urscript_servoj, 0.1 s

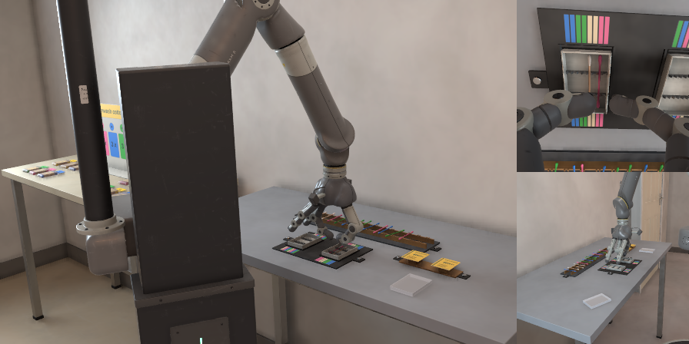R joints 69 31 -8 124 5 30 -123, 169 -423 37, 2 1 -100, 88 48 2, 13, tips 0 -19 158, 30 124 157, 0 17 160, -30 125 157. Torso joints 755. Base. Camera -1118 135 580, 93 -26 -24, -28 -96 -5
servoj([1.2125, 0.5454, -0.1367, 2.1572, 0.0800, 0.5275, -2.1529])
rq_move(233)
set_thumb([0.000, -0.019, 0.158])
set_index([0.030, 0.124, 0.157])
set_middle([0.000, 0.017, 0.160])
set_ring([-0.030, 0.125, 0.157])
set_torso([0.755])
set_base([0.000, 0.000, 0.0000])

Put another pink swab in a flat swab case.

servoj([1.2730, 0.5853, -0.1259, 2.0322, 0.0891, 0.6542, -2.2621])
rq_move(242)
set_thumb([0.000, -0.017, 0.158])
set_middle([0.000, 0.014, 0.160])
set_ring([-0.030, 0.124, 0.158])
